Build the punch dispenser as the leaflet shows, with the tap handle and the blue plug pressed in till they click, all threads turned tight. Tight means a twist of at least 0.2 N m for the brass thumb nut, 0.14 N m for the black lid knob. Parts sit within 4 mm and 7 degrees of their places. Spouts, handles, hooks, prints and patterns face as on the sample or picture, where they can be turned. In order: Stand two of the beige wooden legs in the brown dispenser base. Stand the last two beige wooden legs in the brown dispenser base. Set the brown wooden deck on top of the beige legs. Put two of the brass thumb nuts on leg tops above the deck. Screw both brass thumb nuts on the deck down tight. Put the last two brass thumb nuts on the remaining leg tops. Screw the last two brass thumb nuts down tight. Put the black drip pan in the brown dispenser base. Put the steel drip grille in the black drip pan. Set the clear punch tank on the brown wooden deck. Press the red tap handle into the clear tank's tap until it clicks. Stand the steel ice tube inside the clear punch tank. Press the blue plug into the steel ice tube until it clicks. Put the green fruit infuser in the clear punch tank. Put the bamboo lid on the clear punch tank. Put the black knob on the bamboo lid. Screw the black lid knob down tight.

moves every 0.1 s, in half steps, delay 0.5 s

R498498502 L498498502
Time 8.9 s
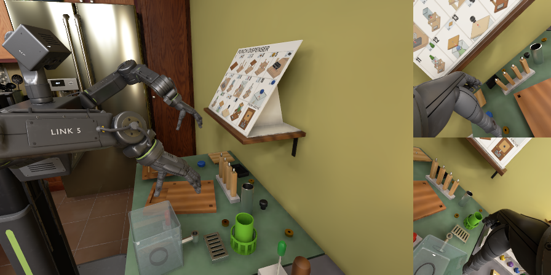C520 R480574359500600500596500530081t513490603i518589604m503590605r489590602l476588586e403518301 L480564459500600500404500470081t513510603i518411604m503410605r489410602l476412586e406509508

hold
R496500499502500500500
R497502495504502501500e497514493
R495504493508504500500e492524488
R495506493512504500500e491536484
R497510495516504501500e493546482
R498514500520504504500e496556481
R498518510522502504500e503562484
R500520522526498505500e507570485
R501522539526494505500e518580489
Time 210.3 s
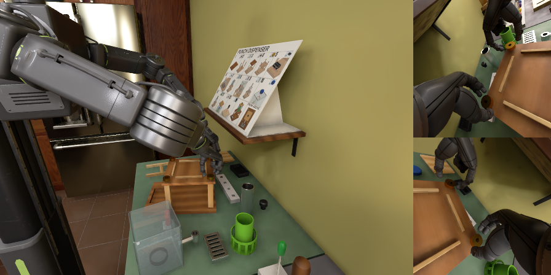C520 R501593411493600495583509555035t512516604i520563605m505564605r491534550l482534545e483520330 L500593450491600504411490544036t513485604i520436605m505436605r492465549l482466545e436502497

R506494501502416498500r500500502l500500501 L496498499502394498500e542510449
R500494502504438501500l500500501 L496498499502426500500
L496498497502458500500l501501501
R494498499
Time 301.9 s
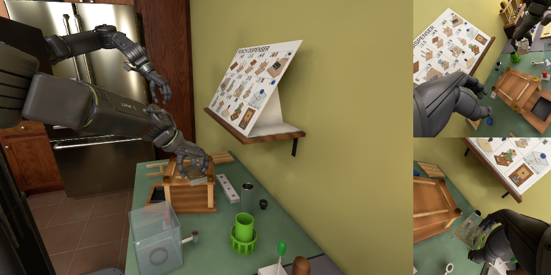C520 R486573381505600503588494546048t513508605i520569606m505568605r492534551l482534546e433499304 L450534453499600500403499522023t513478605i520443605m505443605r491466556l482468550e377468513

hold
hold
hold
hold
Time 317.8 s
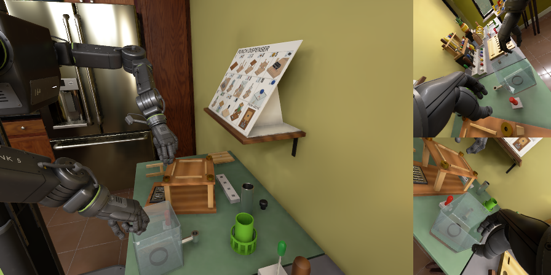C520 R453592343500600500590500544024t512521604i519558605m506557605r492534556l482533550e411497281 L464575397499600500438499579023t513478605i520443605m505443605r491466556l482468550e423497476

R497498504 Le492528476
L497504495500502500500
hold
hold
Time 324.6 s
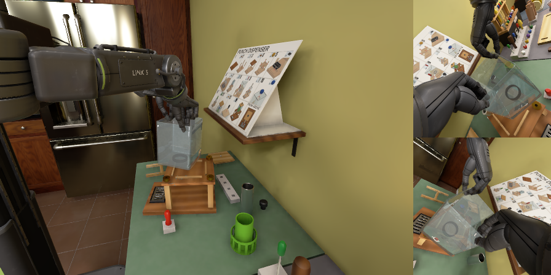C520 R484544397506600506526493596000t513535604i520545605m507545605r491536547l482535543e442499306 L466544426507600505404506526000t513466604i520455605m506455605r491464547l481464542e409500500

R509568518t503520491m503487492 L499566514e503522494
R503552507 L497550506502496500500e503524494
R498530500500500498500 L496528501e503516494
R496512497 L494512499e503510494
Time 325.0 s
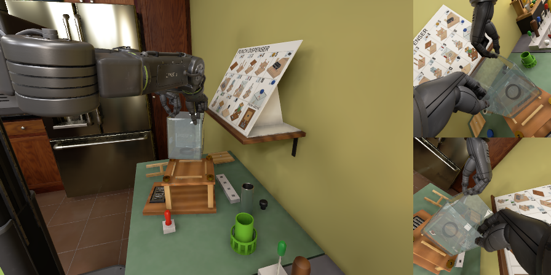C520 R490545413507599508504492600000t512535604i520545605m502545606r491536547l482535543e451501322 L467545437508599508400508505000t513465604i520455605m506455605r491464547l481464542e408493503

Le500504500
hold
hold
Lt501481491m498511493
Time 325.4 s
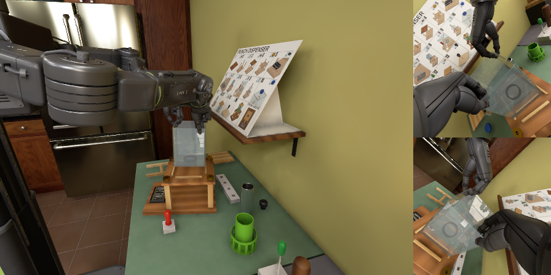C520 R493556418508599509497492600000t513535604i520545605m504545606r491536547l482535543e452507329 L468556441508599508400508498000t513465604i520455605m506455605r491464547l481464542e408495503

R498498498
hold
hold
Rt501519491 L496498499
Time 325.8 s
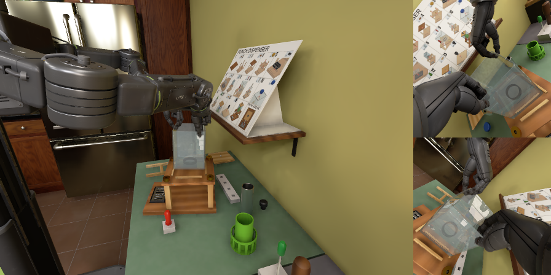C520 R493558418508599509497491600000t513535604i520545605m505545606r491536547l482535543e452508329 L468558441508599509400508497000t513465604i520455605m506455605r491464547l481464542e408496503

R496498497 Li498511496
R497502495 L496502497
R495504493 L495504495
R495506493 L493506495
R493506493 L493508493
R493508493 L493508493
R493508493500502500500 L493508495
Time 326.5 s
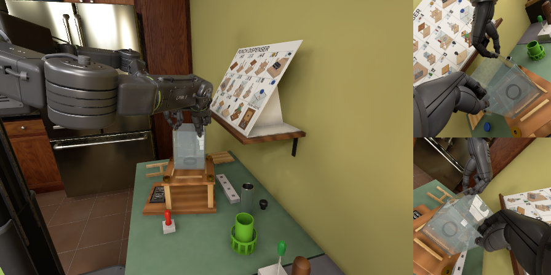C520 R493558418508599509497491600000t513535604i520545605m505545606r491536547l482535543e452508329 L468558441508599509400508497000t513465604i520455606m507455605r491464547l481464542e408496502

R495506495 L493506495
R495504495 L494504497
R496502497 L494504497
R496504497 L496506499
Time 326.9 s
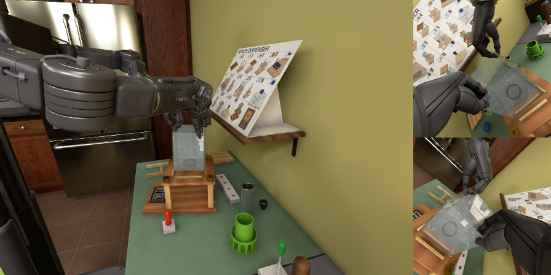C520 R493559417508599509497491600000t513535604i520545605m505545606r491536547l482535543e452509328 L467559440508599509400508497000t513465604i521455606m507455605r491464547l481464542e408497502

R498504500 L496506501
R500502502 L497502504t502481492i496510496m497512493
R501500504 L499500504
R503498507 L503498507
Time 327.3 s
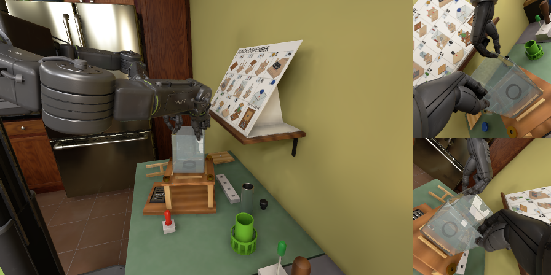C520 R492561416508599509497491600000t513535604i520545605m505545606r491536547l482535543e451509327 L467560439508599509400508497000t513465604i521455606m507455605r491464547l481464542e409498501

L503498507
R501496504 L501498506
R500498502500500498500 L499500504
R500504502 L498504502
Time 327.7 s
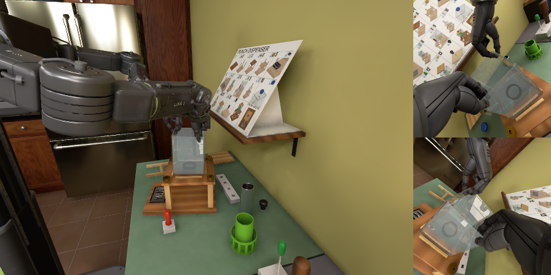C520 R492562416508599509498491600000t513535604i520545605m505545606r491536547l482535543e451510327 L467562439508599509400508498000t513465604i521455606m507455605r491464547l481464542e409499501

R496508499t500518492i498491497m499486491 L496508499500502498500i498511495m496513492
R493508495503500496500 L493508497503502496500
R491508492 L491510494503500494500
R492510490505500495500 L491510492505500495500i498509496e508506489
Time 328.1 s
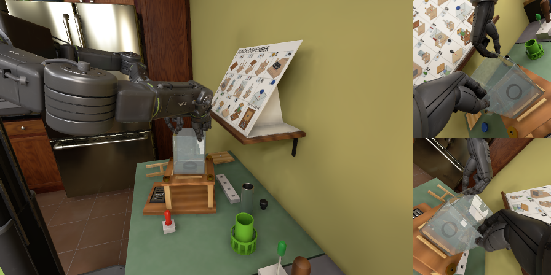C520 R493562417508599509497491600000t513535604i520545605m505545606r491536547l482535543e451510329 L468562440508599509400508498000t513465604i519455606m508455605r491464547l481464542e409499501

R494510491505500495500 L491510492505500495500e508504489
R493508493505500495500 L491508492505500495500
R495506495 L493506495
hold
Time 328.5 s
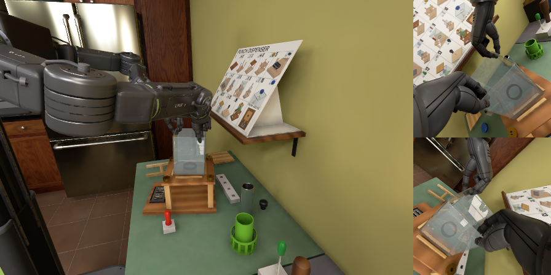C520 R492563417509599509497491600000t513534604i520545605m504545605r491536547l482535543e451511328 L467563440509599509400509498000t514466604i520455606m508455605r491464547l481464542e408500501

hold
hold
Rt500514495i498494498m501489494 Lt501486494i498506498m497510494
R498500498500502500500t500504498i500498499m500497498 L496500499t500496499i499502500m499503499
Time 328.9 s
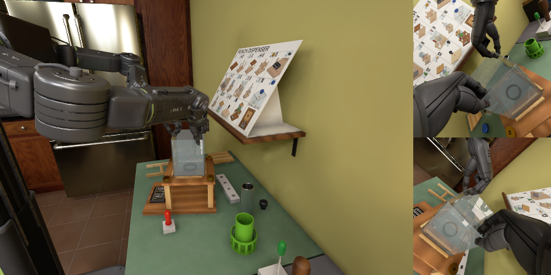C520 R491564415511599512497488599000t513534604i520545605m504544605r491536547l482535543e450512326 L466564438512599512401512498000t514466604i521455605m508455605r491464547l481464542e409500500

Rt500499500i500501500m500501500 Lt500501500i500499500m500499500
Rt500499500i500501500 Lt500502500i500499500m500499500
R498500500t500498500i500502500m499501500 L498500500t500502500i500498499m500498499
Rt500498500i500502500m499502500 Lt500502500i500498500
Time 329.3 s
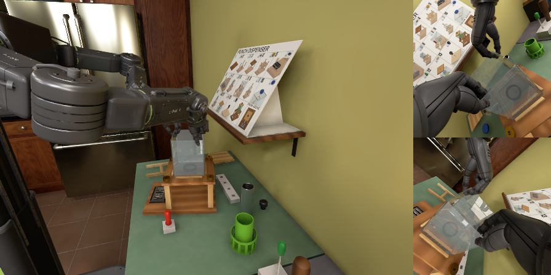C520 R491564415512598513497488599000t512534604i520544605m504545605r491536547l482535543e450512325 L466564438513598512401513498000t514465604i521455605m508455605r491464547l481464542e410501500

Rt500493500i500507500m499506500r500500501l500500501 Lt500506500i500493500m500494500r500500501l500500501
Rt500491500i500509500m500510499 Lt499510500i500491500m499491501r500501503l500501503
Rm501508500r500499505l500498504 Lt499508500i499492500r500501506l501502505
Rr500499503l500499503 Lm498495500r500500504l501503504
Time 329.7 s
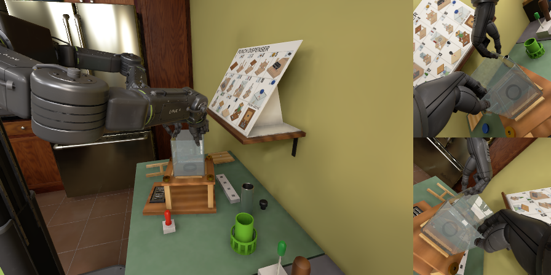C520 R491565415512598513498488599001t513533604i520546605m504547606r491536547l482535543e449512325 L466564438513598512401513498002t514467604i521453606m508453605r491464547l481464542e410501500

Rm501501500l501498503 Lr500500502l501501504
R494486499500504500500t500498500i500502500m501501500r500500502l501499503 L498486502500504500500t500502500i500499500m499498500r500500502l500501503
R490464498500510502500i500501500 L501464504498510500500m499499500l500500502
R484452497502522502500 L506448509498522502500
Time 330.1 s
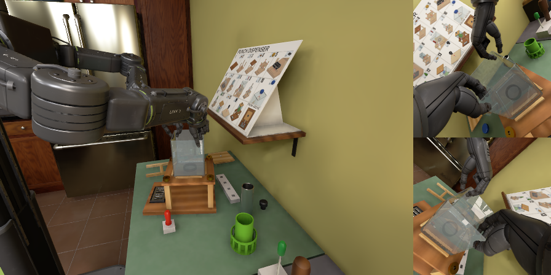C520 R491565415512598513498488599015t513526604i520554605m504554605r491535548l482535544e449512325 L466565438513598512401513498015t513474604i521447606m508447605r491465548l481465544e410501500

R478454496501534506500r500500502l500500501 L509448516498534502500r500500502l501500501
R474464495503542507500 L513456519499542504500e473452536
R472474495502546509500l500500501 L514466521497546504500e474456530
R472480497502548509500r500500501 L517474519497548506500r500501501
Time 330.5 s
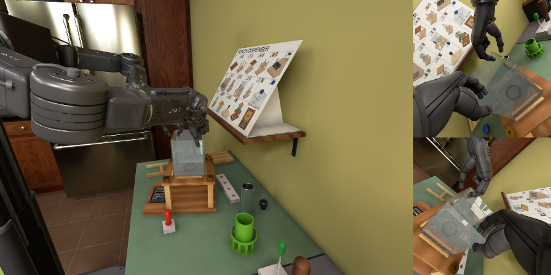C520 R491564415512599512499488599021t513523604i520557605m505557605r491534552l482532548e449512324 L466563438513598512401513500022t513478604i520443606m506443605r491465553l482467549e410501500

R472484497502548509500 L517478517497550506500
R472486499502550509500 L519480518497550506500
R472486499502550509500r500499501 L519480516497550506500
R473486501502550509500 L517484516499548504500
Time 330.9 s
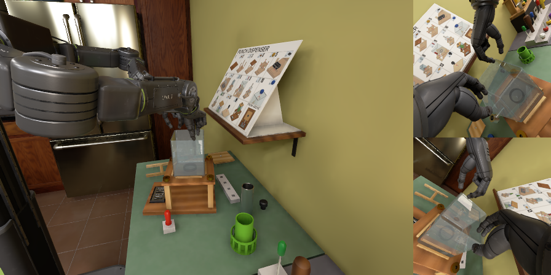C520 R488557414511599511518487598023t513522604i520557605m505557605r491534554l482532549e449508320 L468556440513599509402511519023t513479604i520443606m505443605r491465555l482467550e406494505

R473486503500550508500e504510511 L518488514499548504500
R473488505502550509500e507510518 L520492512499548504500
R470488507502548509500 L523496508499548504500
R471492511504548509500 L524500504499548504500
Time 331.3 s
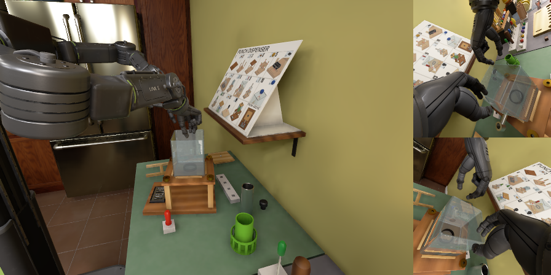C520 R484554413509599509545488588023t513522604i520557605m505557605r492534555l482532550e447507317 L471553443511599504411508546023t513479604i520443606m505443605r491466555l482467550e403487509

R471496515504548511500 L520506502499550504500
R470500517506548511500e511514539 L518510501499550504500
R470504519506548509500e516500542 L518514499501550504500
R468508520508548510500e520488545 L519516497501550504500
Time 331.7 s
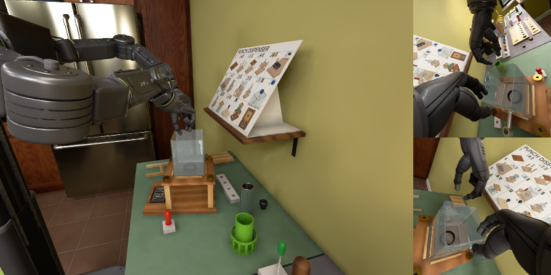C520 R479552414506599508569490572023t513522604i520557605m505557605r492533556l482532550e447509318 L475551445509600501427506568023t513479604i520443606m505443605r491466555l482467550e403481508

R469514523510548510500e523480549 L519516496501550504500
R468516527512546510500e526464554 L520516492501550504500
R468520529512546510500e531442561 L522516492501550504500
R473520525511542508500e530430567 L520514492502546502500
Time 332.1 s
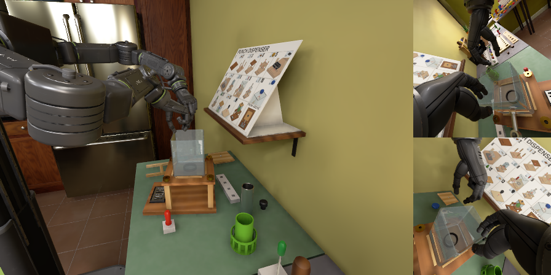C520 R475552416502600510586493550023t513522604i520557605m505557605r492533556l482532550e449512323 L479552446506600499449504586023t513479604i520443606m505443605r491466555l482467550e405487506

R478518520509536508500e523436561 L516512493502538502500
R483512513507526505500e515450550 L509508496502526502500
R488506508 L503504496
L498500498502506500500
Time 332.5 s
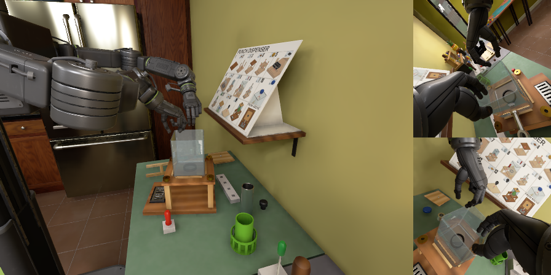C520 R470554421500599515597496524023t513522604i520557605m505557605r492533556l482532550e452509331 L483555445502600499475502597023t513479604i520443606m505443605r491466555l482467550e411495499

R496498501500502500500
hold
R498500500
hold
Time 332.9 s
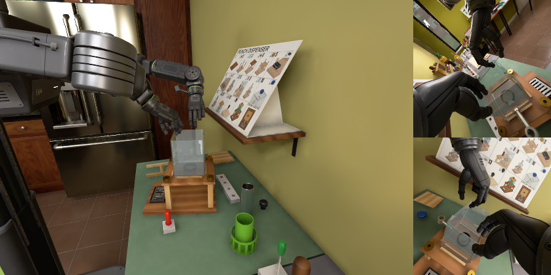C520 R466557424500598520600499505023t513522604i520557605m505557605r492533556l482532550e457499340 L486557444500600499496501600023t513479604i520443606m505443605r491466555l482467550e417499489

hold
R498500498 L496500499
hold
R496500497
hold
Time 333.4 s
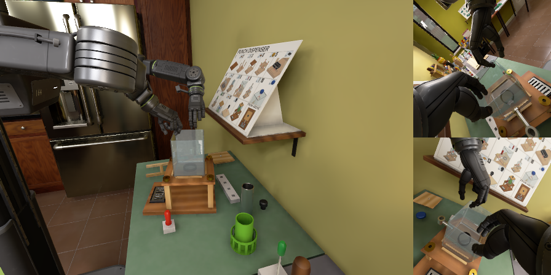C520 R466558425500598521600500503023t513522604i520557605m505557605r492533556l482532550e457497342 L486557444500600500497500600023t513479604i520443606m505443605r491466555l482467550e418499488

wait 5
R500512500t500504500i500495500m500495500e501496506 L498512498t500495500i500507499m500505500
R502524502500502500500e503486515 L500524498
R502532502i500495500m500495500e504482521 L500534498t500495500
R500532502t500503500i500495500m500495500e504482523 L498536500t500496500i499505500m500505500
R498522500t500503500i500495500m500495500e502490511 L496526499t500496500m500505500
R498512500t500503500i500495500m500495500e501496504 Lt500496500i500504500m500505500
